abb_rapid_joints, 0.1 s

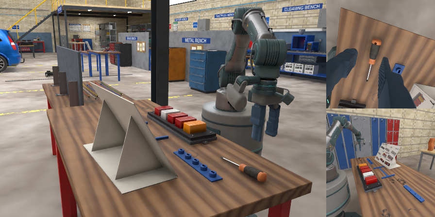R joints -53 44 68 -2 69 147, 438 535 1012, 1 -3 -100, 100 -5 1, 46. Torso joints 173. Base. Camera 1087 1058 1301, -50 -83 -25, -86 51 1
MoveAbsJ [-53.2,43.9,67.7,-1.5,69.2,146.9], vmax, fine, tool0;
g_MoveTo 46.2;
Set_torso [173.1];
Set_base [0.0,0.0,0.0];

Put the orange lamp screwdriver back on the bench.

MoveAbsJ [-53.0,38.3,73.9,-0.6,67.8,146.3], vmax, fine, tool0;
Set_base [0.0,0.1,0.0];
